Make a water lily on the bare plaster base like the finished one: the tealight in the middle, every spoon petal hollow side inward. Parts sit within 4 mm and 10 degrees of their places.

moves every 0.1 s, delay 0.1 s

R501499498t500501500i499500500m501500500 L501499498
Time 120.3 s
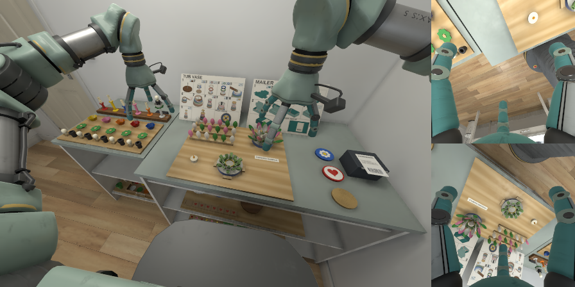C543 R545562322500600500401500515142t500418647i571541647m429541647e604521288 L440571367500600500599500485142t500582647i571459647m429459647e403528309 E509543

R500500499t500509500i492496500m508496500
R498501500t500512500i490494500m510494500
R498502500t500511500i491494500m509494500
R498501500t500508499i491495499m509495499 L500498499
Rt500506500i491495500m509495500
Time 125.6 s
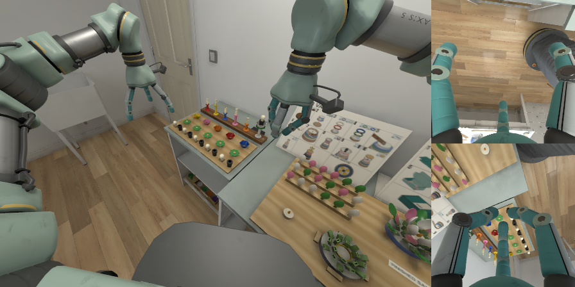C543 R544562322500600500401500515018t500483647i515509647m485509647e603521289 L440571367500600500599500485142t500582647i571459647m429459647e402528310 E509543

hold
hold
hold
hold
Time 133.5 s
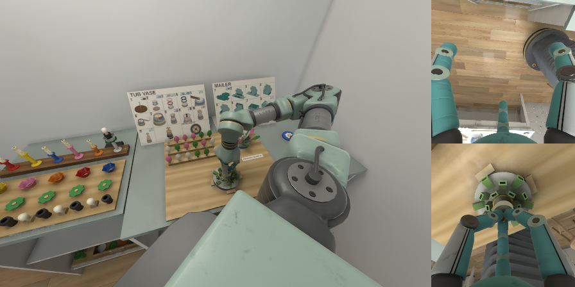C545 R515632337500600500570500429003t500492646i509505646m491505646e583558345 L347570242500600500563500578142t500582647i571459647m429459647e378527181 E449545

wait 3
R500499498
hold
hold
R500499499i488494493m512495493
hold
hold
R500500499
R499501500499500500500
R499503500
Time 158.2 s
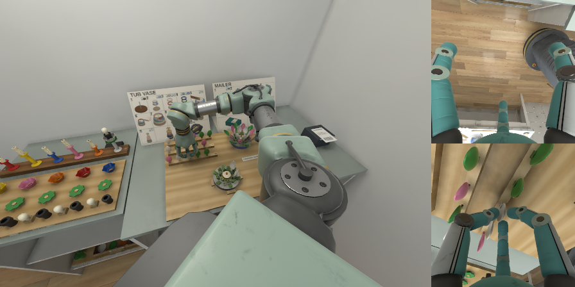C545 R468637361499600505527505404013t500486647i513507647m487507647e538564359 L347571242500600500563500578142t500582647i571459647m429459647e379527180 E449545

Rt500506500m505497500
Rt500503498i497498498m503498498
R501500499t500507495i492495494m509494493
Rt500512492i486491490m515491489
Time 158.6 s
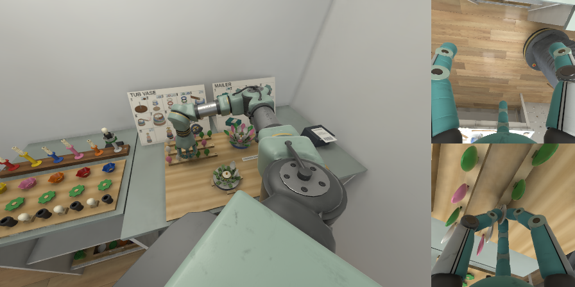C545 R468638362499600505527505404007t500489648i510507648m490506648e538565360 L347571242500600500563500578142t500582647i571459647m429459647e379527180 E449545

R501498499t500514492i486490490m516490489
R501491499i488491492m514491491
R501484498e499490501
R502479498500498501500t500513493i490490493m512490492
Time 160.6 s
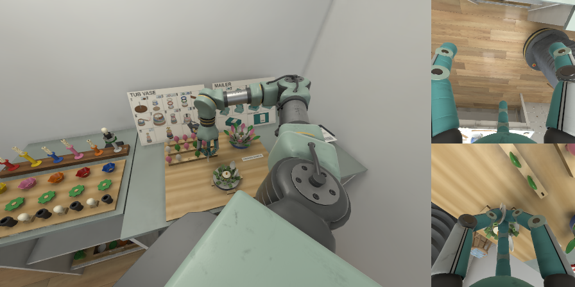C545 R495625354499599486581509558003t500489647i507505645m493505645e565555354 L347570242500600500563500578142t500582647i571459647m429459647e379527180 E449545

R530496490494439511500
R526497492494442511500
R522498492495446511500
R519500493495455510500
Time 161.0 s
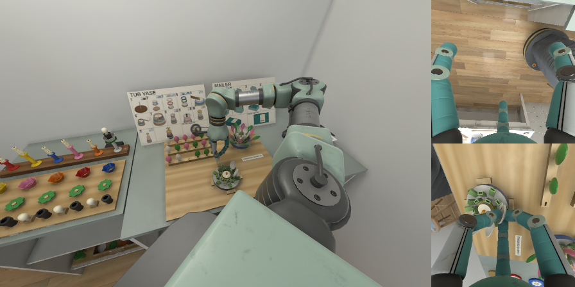C545 R505624351500598479526520595003t500489647i507505645m493504645e574555351 L347570242500600500563500578142t500582647i571459647m429459647e378527180 E449545

R515502494496465508500
R512506494497478505500t500515492i493489494m509489492
R508508495
R505507496
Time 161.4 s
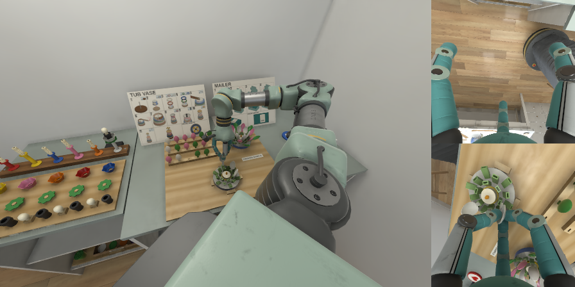C545 R510625349501597474482525595003t500489647i507505645m493504645e578556348 L347570242500600500563500578142t500582647i571459647m429459647e378527181 E449545

hold
hold
hold
hold
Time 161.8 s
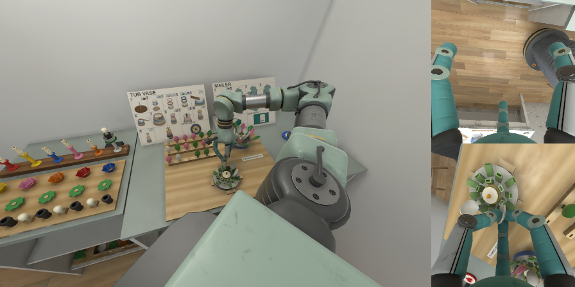C545 R511627348501596474478526594003t500489647i507505645m493504645e579557348 L347570242500600500563500578142t500582647i571459647m429459647e378527181 E449545

R501500498501500502500i494489494m508488493
R502501498502500504500
R503503497502500504500
R502504498
R501505497501500502500
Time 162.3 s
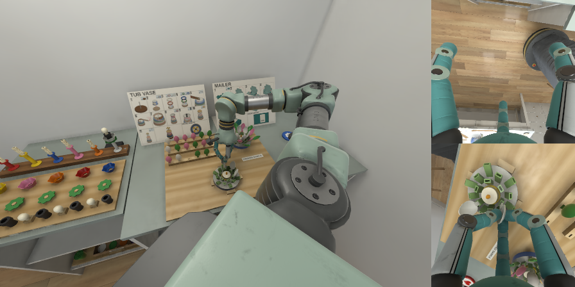C545 R512628348498597475477524594003t500489647i508505645m493504646e581557347 L347570242500600500563500578142t500582647i571459647m429459647e378527181 E449545

R501505498
R501505497
R501505498
R501505497t500516491i495489495m507488493
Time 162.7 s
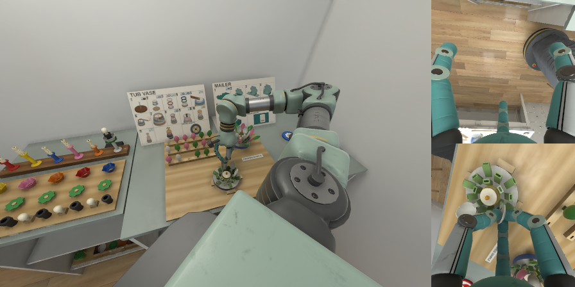C545 R512630348497597476477523595003t500489647i508505645m493504646e582557346 L347570242500600500563500578142t500582647i571459647m429459647e378527181 E449545

R501505498
R500505498
R500505498
hold
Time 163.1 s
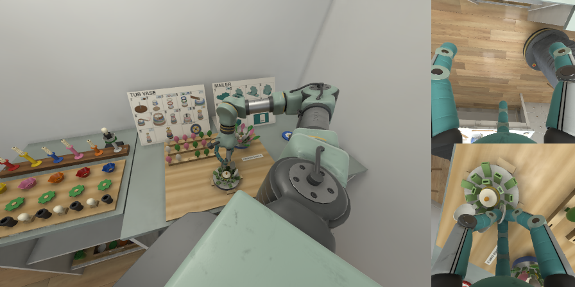C545 R512632347497597476477523595003t500489647i508505645m492504646e581558346 L347570242500600500563500578142t500582647i571459647m429459647e378527181 E449545

R501502498
hold
hold
R500499499
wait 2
R501499499
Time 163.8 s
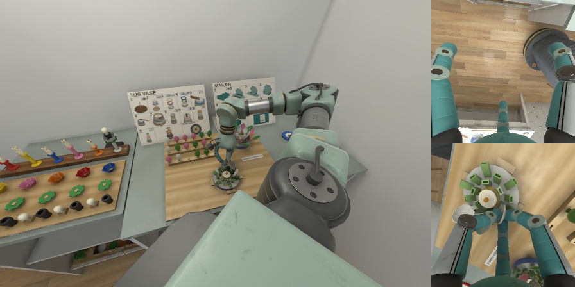C545 R512633347497597476477523595003t500489647i508505645m493504646e581558347 L347570242500600500563500578142t500582647i571459647m429459647e378527181 E449545

hold
hold
Ri494491495m508491494
R500498498t500508496i498495498m503495497
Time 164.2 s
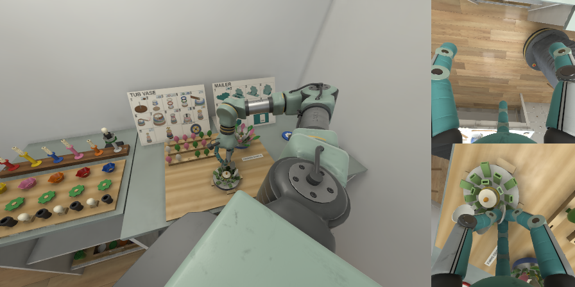C545 R512633347497597476477523595003t500489647i508504645m493504646e581558347 L347570242500600500563500578142t500582647i571459647m429459647e378527181 E449545

Rt500499500i501500500m499500500
R500497499t500498500i502501500m498500500
R500496500t500497500i503501500m497501500
R500492501t500497500i504502500m496502500
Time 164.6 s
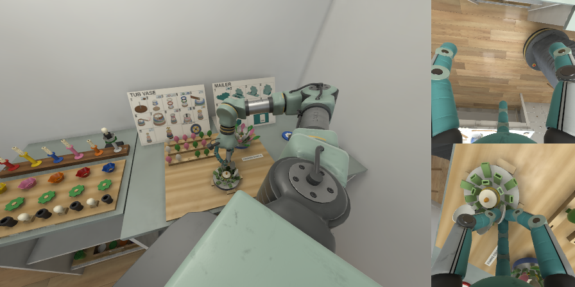C545 R512632347497597476477523595006t500487647i508505646m492505646e581558347 L347570242500600500563500578142t500582647i571459647m429459647e378527181 E449545

R500486501t500496499i505502500m495503500
R499479503i504502501
R496476504500501500500i503502501m497502501
R489478506501505498500i502501501
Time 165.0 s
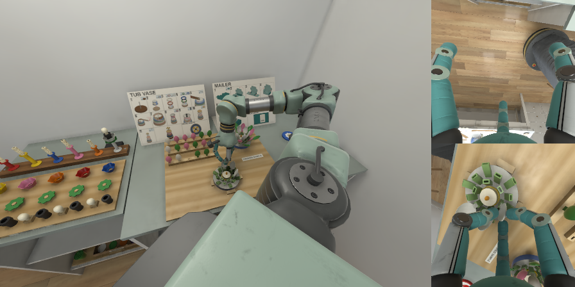C545 R512629348497597476477523595015t500483646i513507646m487507646e582557346 L347570242500600500563500578142t500582647i571459647m429459647e378527181 E449545

R480484508503511497500
R467490511505517495500m499501500
R454494514507523495500
R440497518507526495500
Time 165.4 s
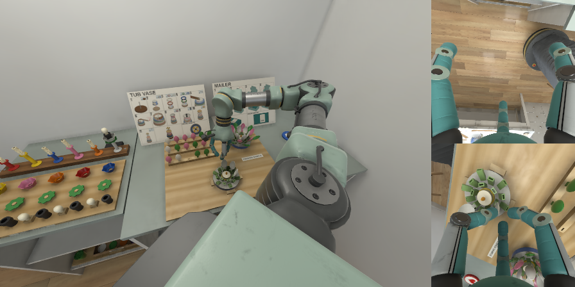C545 R507624351497598478486521597018t500482646i514508646m486508647e577556349 L347570242500600500563500578142t500582647i571459647m429459647e378527181 E449545

R430499520508528495500
R422501523508529496500e419497524
R419502523508529496500e415497519
R417503524508529497500
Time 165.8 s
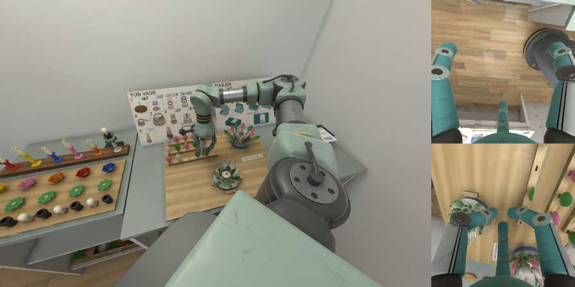C545 R486624357498599487516513598019t500482646i515508646m485509646e557555357 L347571242500600500563500578142t500582647i571459647m429459647e379527181 E449545

R418504524509528498500
R423505522509529499500
R430506520509528500500
R442506517508526500500
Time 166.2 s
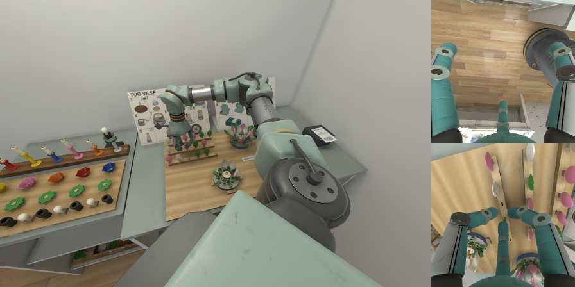C545 R460625365499600496547504588019t500482646i515508646m485509646e531555360 L347571242500600500563500578142t500582647i571459647m429459647e379527180 E449545

R453507513507522501500
R468508510505515501500
R480510506
R491508503
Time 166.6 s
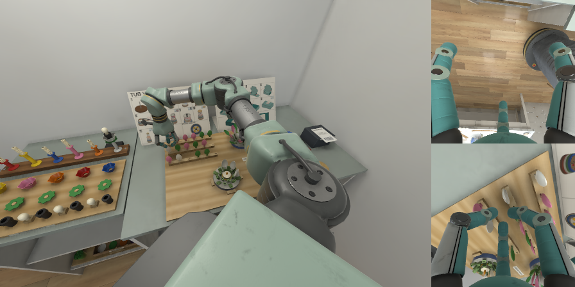C545 R443628370499600504568498573019t500482646i515508646m485509646e513557358 L348571242500600500563500578142t500582647i571459647m429459647e379527180 E449545

R497504501501501500500
hold
hold
hold
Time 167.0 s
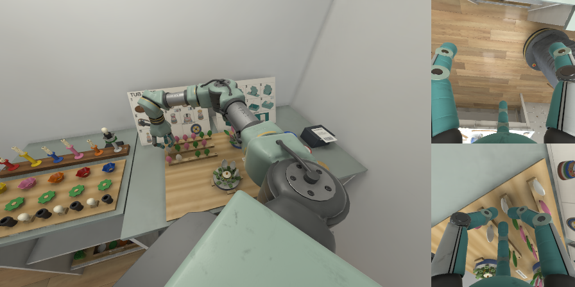C545 R440630371499600506570497571019t500482646i515508646m485509646e510558357 L348570242500600500563500578142t500582647i571459647m429459647e379527180 E449545

hold
hold
R502498500
hold
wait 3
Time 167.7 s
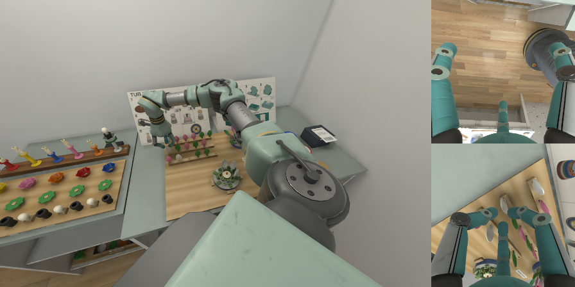C545 R440630372499600506570497571019t500482646i515508646m485509646e510558357 L348570242500600500563500578142t500582647i571459647m429459647e379527180 E449545

R501506499
R501513499
R500519499
R500520500t500503500i497498500m503498500
R500516500t500504500i496498500m504498500
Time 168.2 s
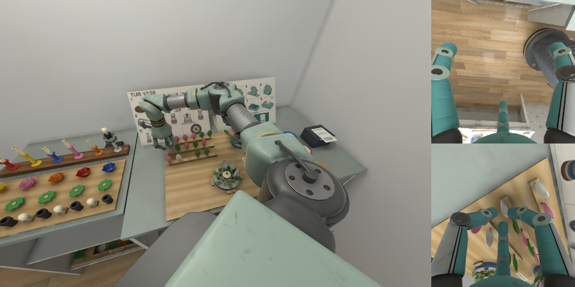C545 R440634372499600506570497571019t500482646i515508646m485509646e510560357 L348570242500600500563500578142t500582647i571459647m429459647e379527180 E449545

R501512500m504498500
Rt500504500i496498500m504498500
Rt500504500i496498500m504498500
Rt500504500i496497500m504497500
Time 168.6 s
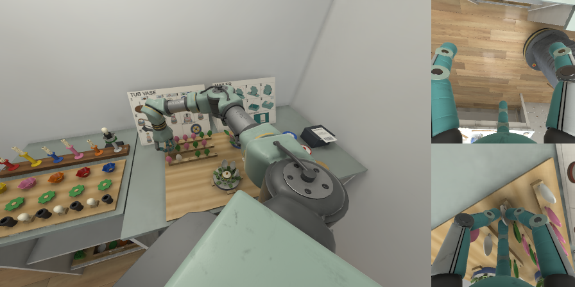C545 R440638372499600506570497571010t500487646i511506647m489507647e509563356 L348571242500600500563500578142t500582647i571459647m429459647e379527180 E449545

Rt500501499i497498498m502498498
Rt500505497i491495494m508495495
R501498499t500510494i485491490m514493491
R501491499t500512493i484491489m516493490
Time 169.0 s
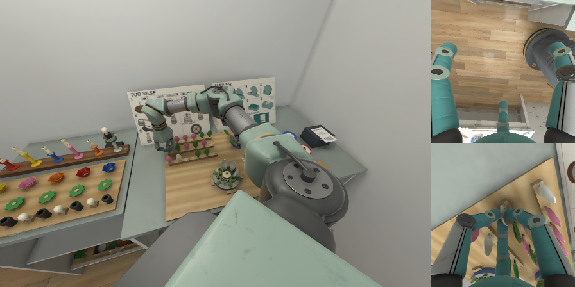C545 R440639372499600506570497571006t500488646i509505646m490504646e509563356 L348570242500600500563500578142t500582647i571459647m429459647e379527180 E449545

R502483498500501500500m515495492
R505473496500504500500t500510495i484490490m513496493
R509466493499509500500i485490490m513497493
R516466490498520499500
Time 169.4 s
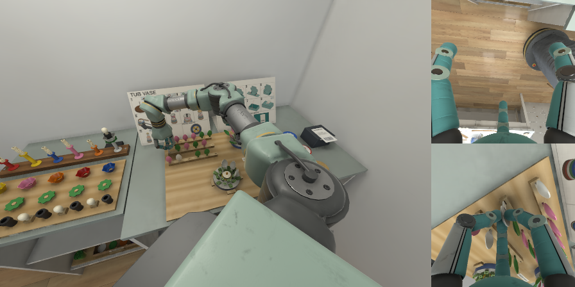C545 R441633371499600506571497570003t500490645i509506646m492502645e510561357 L348571242500600500563500578142t500582647i571459647m429459647e379527180 E449545

R524468486497533498500
R535472481497546496500
R546473476497555495500t500509495i485489489m514498493
R557475471498560493500
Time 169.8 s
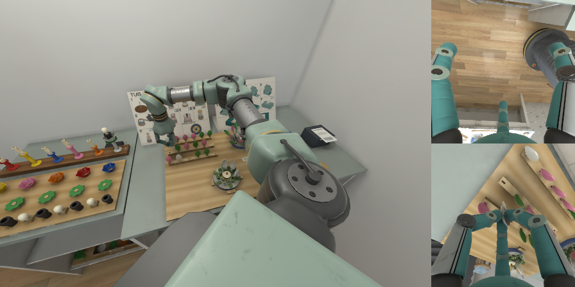C545 R449624367503600503592496540003t500490645i509506646m492503645e516556358 L348571242500600500563500578142t500582647i571459647m429459647e379527180 E449545

R566478466499563492500
R572484463500563491500
R574489461501564490500
R573495462502564489500m514499493
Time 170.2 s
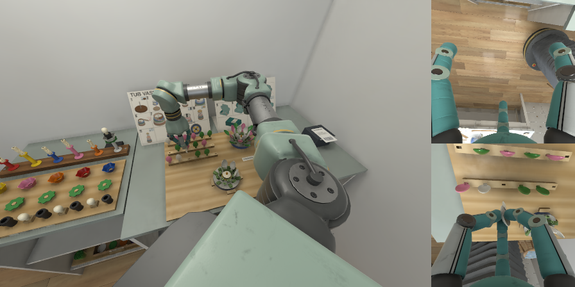C545 R469617357511599497596489473003t500490645i509505646m492503645e531554360 L348570242500600500563500578142t500582647i571459647m429459647e379527180 E449545

R570500464503563488500
R562506468504560487500
R553510473505556487500
R543516478505546489500i485488489m514500493
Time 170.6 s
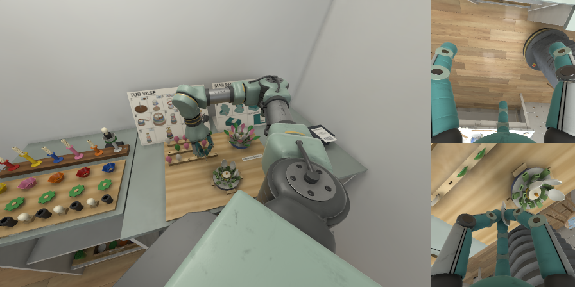C545 R491618346518598491555482419003t500490645i509505646m492503645e549557359 L347570242500600500563500578142t500582647i571459647m429459647e379527180 E449545

R534520482504534492500
R524521487502520495500
R515520492501510497500
R508513496
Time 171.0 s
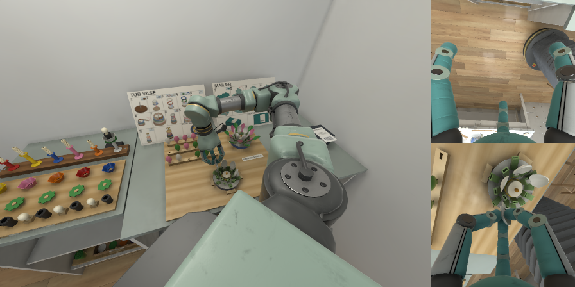C545 R502624340523597487520482404003t500490645i510505646m493504645e558561357 L347570242500600500563500578142t500582647i571459647m429459647e379527180 E449545

R504507498
hold
Ri484489489m513500494
hold
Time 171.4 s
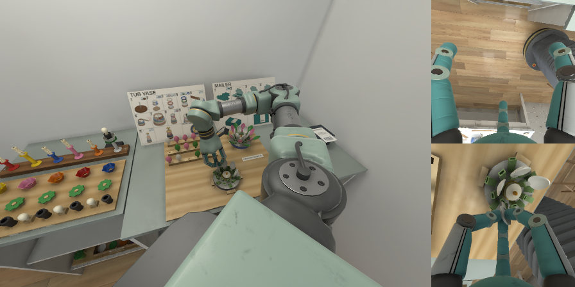C545 R503627340523596487518482403003t500490645i510505646m493504645e559562356 L347571242500600500563500578142t500582647i571459647m429459647e379527180 E449545

hold
R500500498501501500500
R500502498502502500500
R500503497503502499500t501508496i483488488m513501494
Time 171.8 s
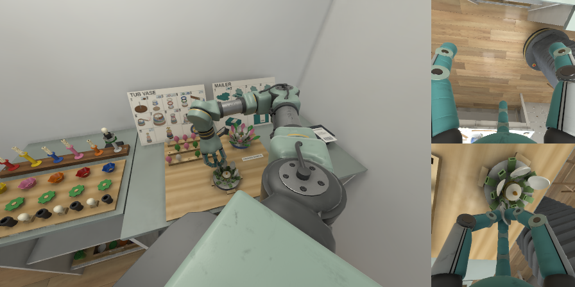C545 R503627340523596487518482403003t500490645i510505646m493504645e559562356 L347570242500600500563500578142t500582647i571459647m429459647e379527180 E449545

R501504498
R502505498
R502505498
R502505499
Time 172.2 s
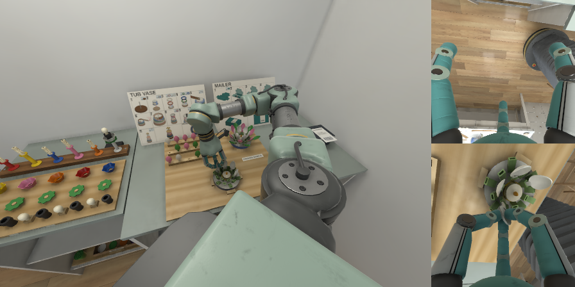C545 R503629339524596489516484403003t500490645i510505646m493504645e558563356 L347570242500600500563500578142t500582647i571459647m429459647e379527180 E449545

R502505499t501508496m512501495
R502506499
R502506499
R502505499
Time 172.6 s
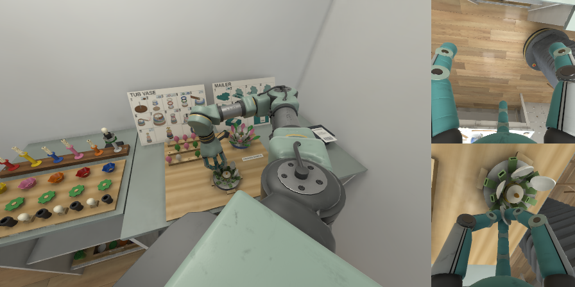C545 R504631339524596489516485403003t500490645i510505646m493504645e559564356 L347570242500600500563500578142t500582647i571459647m429459647e379527180 E449545

R502505499
R501504499
hold
hold
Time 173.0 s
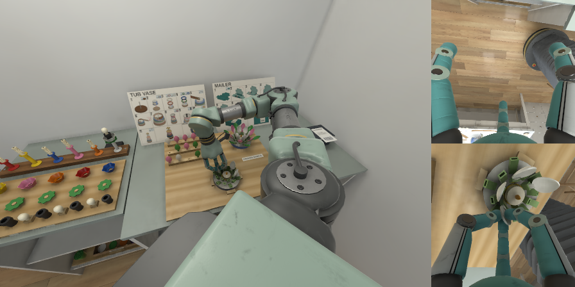C545 R504633339524596489516485403003t500490645i510505646m493504645e559564356 L347570242500600500563500578142t500582647i571459647m429459647e379527180 E449545

hold
R501499499t501506497i486491491m508499497
R501498499t500502499i495497497m503500499
Rt500499500i501500500m499500500
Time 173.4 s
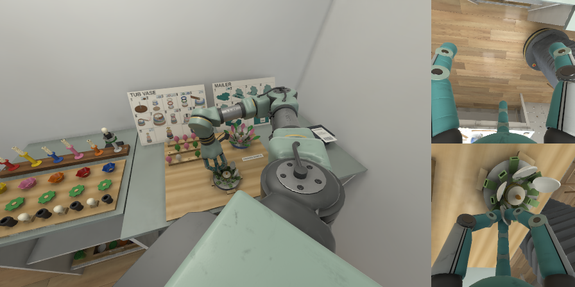C545 R504633339524596489516485403004t500490645i510505646m493504645e559565356 L347570242500600500563500578142t500582647i571459647m429459647e379527181 E449545

R501497499t500498500i502501500m498501500
R500492499t500497500i502501500m497502500
R498486499t500497500i502501500m497503500
R495479500
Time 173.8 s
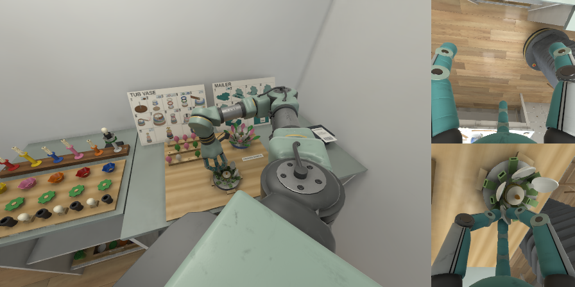C545 R504632339524596489516484403009t500488645i513507647m491505645e559564356 L347570242500600500563500578142t500582647i571459647m429459647e379527180 E449545

R492476503t500498501i502501500m497502501
R485479508501500501500t500498501m497502501
R476484516503499502500t500497501i501501500m497502501
R464490525504498502500m497501501
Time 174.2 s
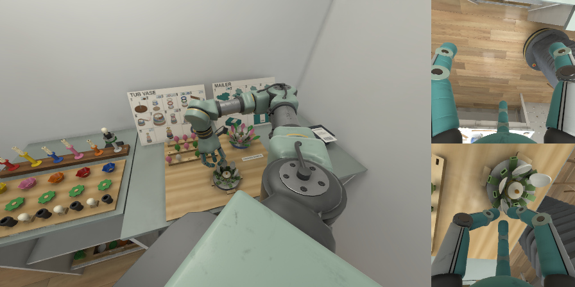C545 R501625341524597489516485402015t500485646i515508647m488508646e557562357 L347570242500600500563500578142t500582647i571459647m429459647e379527181 E449545

R453494533505497503500
R442498541505497503500
R435499546505497503500
R431501550506497503500
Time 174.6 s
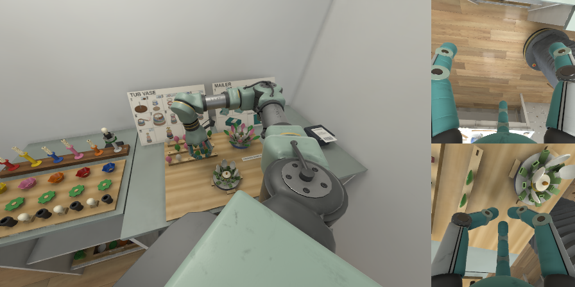C545 R485624352521598494519490402018t500483646i515508647m485508646e546561359 L347570242500600500563500578142t500582647i571459647m429459647e379527180 E449545

R430501551506497503500
R430502551506497504500
R431503551506497504500
R432504549507497504500
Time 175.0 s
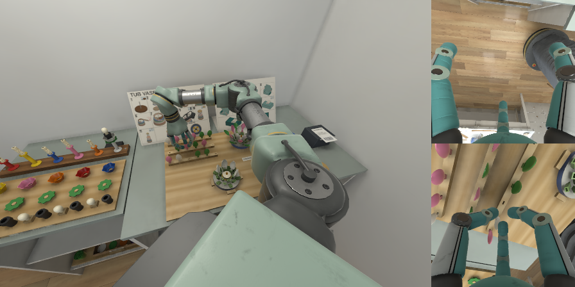C545 R463625368518598500523496403018t500483646i515508647m485508647e525561359 L347571242500600500563500578142t500582647i571459647m429459647e379527180 E449545

R436506546507497503500
R445507540506497503500
R455508533505497503500
R469509523504498502500
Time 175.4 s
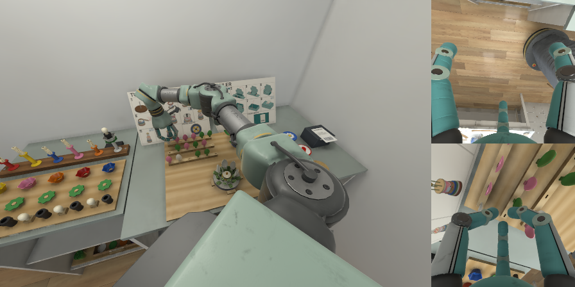C545 R442627383515599506526502403018t500483646i515508647m485508647e502561354 L348571242500600500563500578142t500582647i571459647m429459647e379527180 E449545

R481510515
hold
R498504503
R501501500501500501500
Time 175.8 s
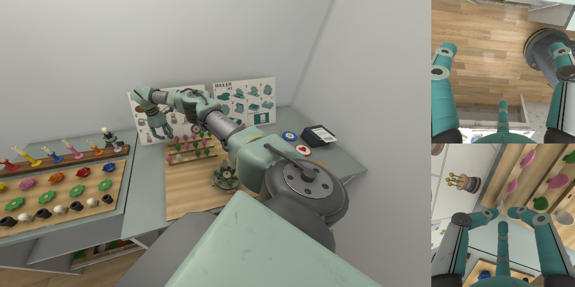C545 R435630388514599509527505404018t500483646i515508647m485508647e489563348 L348571242500600500563500578142t500582647i571459647m429459647e379527180 E449545

hold
hold
hold
R502506499501501500500
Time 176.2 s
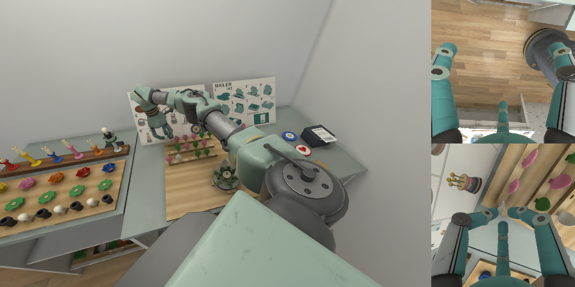C545 R435630389513599509527506404018t500483646i515508647m485508647e489564348 L348570242500600500563500578142t500582647i571459647m429459647e379527180 E449545

R502512499
R502519499
R502519499t500504500i496498500m504498500
R502516499i495498500
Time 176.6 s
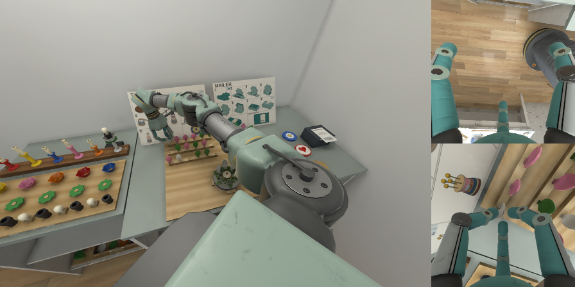C545 R435635389514599510526506404018t500483646i515508647m485508647e489566347 L348571242500600500563500578142t500582647i571459647m429459647e379527180 E449545

R502511499t500504500i495497500m504498500
R502506499t500504500i495497500m505497500
Rt500504500i495497500
Rt500499500i499499500m502499500
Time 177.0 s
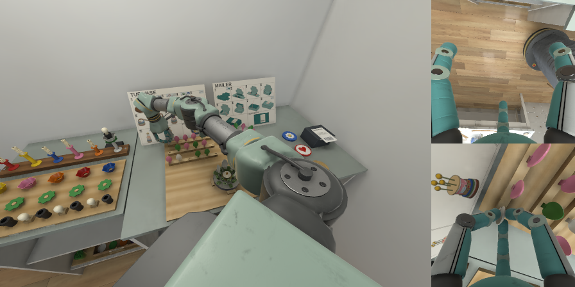C545 R435639389514599510526506404008t500487647i510506647m490506647e488568346 L348571242500600500563500578142t500582647i571459647m429459647e379527180 E449545

Rt500504497i494496496m505497496
Rt500510494i488492491m511493492
R502497498t500514493i484490489m515491490
R502491498i487491490m513491491
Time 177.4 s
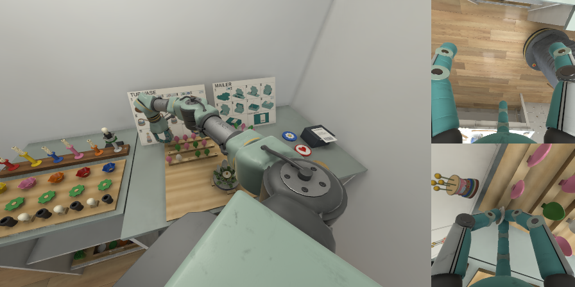C545 R435639389514599510526506404003t500488646i507505646m493505645e487569346 L348571242500600500563500578142t500582647i571459647m429459647e379527180 E449545

R502482497i488491491m512491492
R504472493500502500500m511491492
R507465487501504500500i488490492
R513463476501510499500
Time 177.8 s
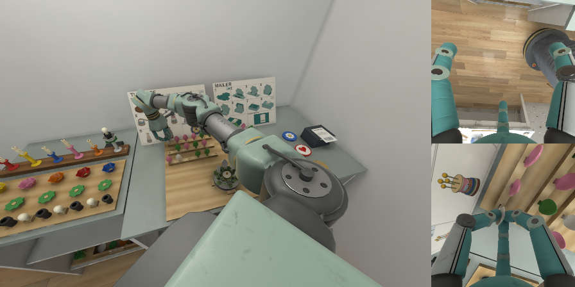C545 R435634388514599510525506403002t500488646i506505645m493505645e489566347 L348571242500600500563500578142t500582647i571459647m429459647e379527180 E449545

R521464465502517499500
R531467452502523498500
R540470444502526498500
R549474439502527497500t500513493i489489491m511490492
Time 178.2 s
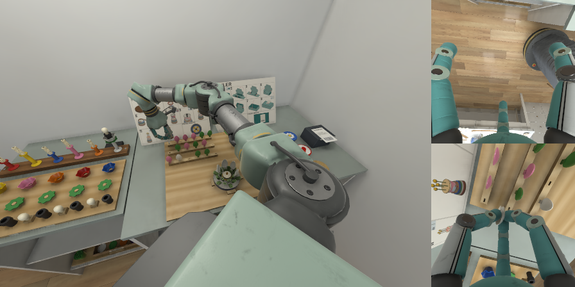C545 R442623377516598510508509401002t500488646i506505646m493505645e500559353 L348571242500600500563500578142t500582647i571459647m429459647e379527180 E449545

R555479437502527497500
R559485438503526497500e546502510
R562490440503525497500e545508508
R564495442503524497500
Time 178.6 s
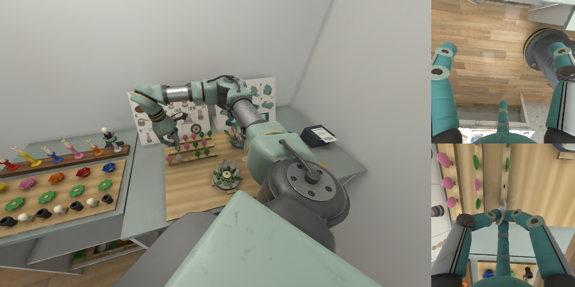C545 R459616358521597508479512403002t500488646i506504645m493504645e515556358 L348571242500600500563500578142t500582647i571459647m429459647e379527180 E449545

R567499445503524497500i490489492m510490493
R569504448504525496500e541510502
R570508451504526496500e541511500
R567512457505526496500
